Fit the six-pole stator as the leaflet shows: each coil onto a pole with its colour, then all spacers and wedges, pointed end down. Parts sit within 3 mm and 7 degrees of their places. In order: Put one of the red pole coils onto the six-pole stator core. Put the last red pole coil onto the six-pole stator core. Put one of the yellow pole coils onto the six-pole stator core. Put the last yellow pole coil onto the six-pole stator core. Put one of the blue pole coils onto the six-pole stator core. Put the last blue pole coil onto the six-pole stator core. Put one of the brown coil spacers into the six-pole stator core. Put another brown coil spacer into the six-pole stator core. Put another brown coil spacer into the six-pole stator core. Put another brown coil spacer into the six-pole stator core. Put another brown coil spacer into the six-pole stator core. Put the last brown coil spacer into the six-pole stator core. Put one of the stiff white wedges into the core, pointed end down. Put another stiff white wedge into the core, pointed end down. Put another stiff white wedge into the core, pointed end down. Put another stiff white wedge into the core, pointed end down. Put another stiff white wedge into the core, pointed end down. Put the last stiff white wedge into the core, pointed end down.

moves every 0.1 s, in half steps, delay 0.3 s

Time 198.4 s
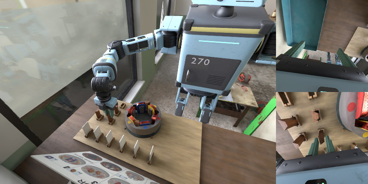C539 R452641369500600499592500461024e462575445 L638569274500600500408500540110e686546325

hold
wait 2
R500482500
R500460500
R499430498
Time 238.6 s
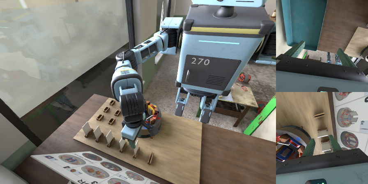C539 R490630321500600500460500408048e482575398 L638569274500600500408500540110e686546325

hold
R500514500500498500500
R500526500
R500530500
R500524500
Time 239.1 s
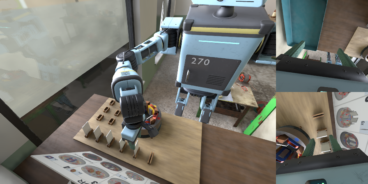C539 R490630321500600499460499408048e482575398 L638569274500600500408500540110e686546325

R501516502
hold
hold
R500500500500498500482
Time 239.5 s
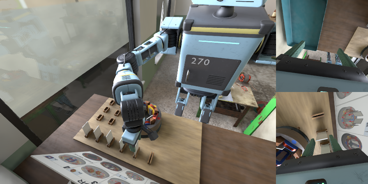C539 R490636321500600499460499408048e483578398 L638569274500600500408500540110e686546325

hold
R500500500500500500500
hold
hold
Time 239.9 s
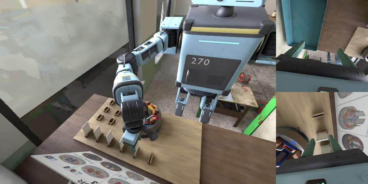C539 R490636321500600499461499408040e483578399 L638569274500600500408500540110e686546325

hold
R499484498
R499464498
R500438500
